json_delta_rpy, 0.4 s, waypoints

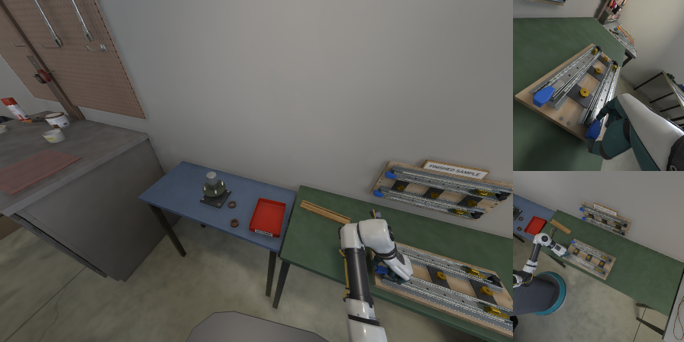R 398 -372 53, 0 0 -100, -18 -98 -1, 24, tips 15 19 125, 15 74 126, 6 44 74, -10 40 66, -21 39 59. Base. Camera 75 14 698, 75 16 -64, 20 -98 0

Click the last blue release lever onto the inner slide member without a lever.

{"arm": {"position": {"x": 0.1, "y": 0.0, "z": 0.1}, "grip": 0.06, "thumb": {"thumb_x": 1.0, "thumb_y": 13.3, "thumb_z": -2.7}, "index": {"index_x": 0.7, "index_y": -14.4, "index_z": -2.6}, "middle": {"middle_x": 0.0, "middle_y": 0.0, "middle_z": -2.0}, "ring": {"ring_x": 0.0, "ring_y": 0.0, "ring_z": -2.0}, "little": {"little_x": 0.0, "little_y": 0.0, "little_z": -1.0}}, "base": {"forward": 0.0, "left": -0.1, "turn_left": 0.0}}
